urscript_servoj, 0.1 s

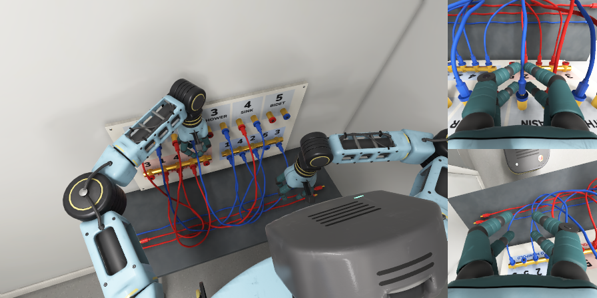R joints 96 62 -96 137 92 -84 -3, 332 -164 241, 1 7 -100, 20 98 7, 28, tips 19 -22 131, 19 22 131, -19 22 131, -19 -22 131. L joints 96 24 -85 79 94 -98 -35, 524 87 312, 0 0 -100, 1 100 0, 2, tips 18 9 132, 19 -9 132, -19 -12 131, -19 12 131. Torso joints 833. Base. Camera 53 144 970, 55 -18 -82, -29 -96 1
servoj([1.6680, 1.0807, -1.6687, 2.3953, 1.6005, -1.4630, -0.0606]) # right
rq_move(190) # right
set_thumb([0.019, -0.022, 0.131]) # right
set_index([0.019, 0.022, 0.131]) # right
set_middle([-0.019, 0.022, 0.131]) # right
set_ring([-0.019, -0.022, 0.131]) # right
servoj([1.6690, 0.4140, -1.4860, 1.3777, 1.6357, -1.7086, -0.6052]) # left
rq_move(250) # left
set_thumb([0.018, 0.009, 0.132]) # left
set_index([0.019, -0.009, 0.132]) # left
set_middle([-0.019, -0.012, 0.131]) # left
set_ring([-0.019, 0.012, 0.131]) # left
set_torso([0.833])
set_base([0.000, 0.000, 0.0000])

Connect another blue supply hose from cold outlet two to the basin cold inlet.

servoj([1.6644, 1.0735, -1.6708, 2.3767, 1.6012, -1.4614, -0.0722]) # right
rq_move(191) # right
set_thumb([0.019, -0.023, 0.131]) # right
set_index([0.019, 0.023, 0.131]) # right
set_middle([-0.019, 0.023, 0.131]) # right
servoj([1.6600, 0.3568, -1.4940, 1.2446, 1.6162, -1.6990, -0.6820]) # left
rq_move(255) # left
set_thumb([0.018, -0.026, 0.106]) # left
set_index([0.019, 0.037, 0.089]) # left
set_middle([-0.019, 0.033, 0.093]) # left
set_ring([-0.019, -0.033, 0.092]) # left
set_base([0.000, 0.000, -0.0001])
